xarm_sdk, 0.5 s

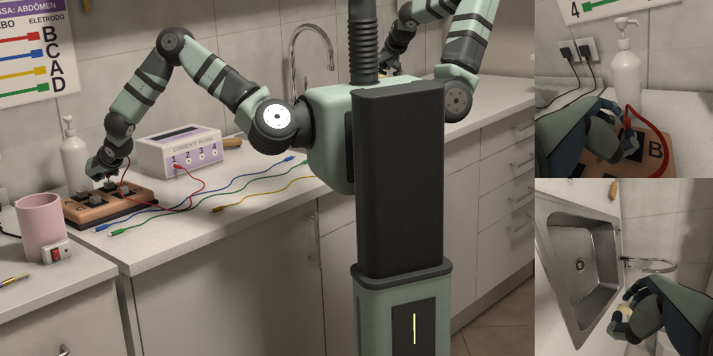R 526 -303 224, 32 -49 -81, 85 53 1, 12, tips 14 22 91, 15 57 91, 5 36 62, -9 33 55. L 450 571 75, 60 -28 -75, -43 -90 -1, 1, tips 17 -28 90, 18 -47 92, 6 -37 53, -9 -36 47. Base. Camera -1279 609 614, 91 -25 -33, -29 -95 -8
right.set_servo_cartesian([526.1, -303.0, 223.9, 179.5, 35.7, 121.9])
right.set_gripper_position(127)
right.move_thumb(14.4, 21.9, 90.5)
right.move_index(14.6, 56.6, 91.2)
right.move_middle(5.5, 36.4, 62.0)
right.move_ring(-8.6, 33.5, 55.3)
left.set_servo_cartesian([449.8, 571.5, 75.5, -179.4, -41.3, -26.0])
left.set_gripper_position(13)
left.move_thumb(16.7, -28.4, 90.4)
left.move_index(18.3, -47.2, 92.2)
left.move_middle(5.6, -37.3, 52.6)
left.move_ring(-9.1, -36.3, 46.8)
base.move(0.0, 0.0, 0.0)

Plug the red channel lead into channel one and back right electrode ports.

right.set_servo_cartesian([526.3, -303.1, 223.7, 179.5, 35.6, 121.9])
right.set_gripper_position(133)
right.move_thumb(14.9, 21.3, 90.4)
right.move_index(14.6, 56.5, 91.2)
right.move_middle(5.5, 36.5, 61.7)
right.move_ring(-8.6, 33.5, 55.1)
left.set_servo_cartesian([450.1, 571.2, 71.1, -179.5, -41.3, -26.0])
left.set_gripper_position(5)
left.move_thumb(18.8, -44.4, 82.4)
left.move_index(19.0, -32.4, 82.1)
left.move_middle(5.6, -36.8, 53.3)
left.move_ring(-8.6, -35.8, 47.2)
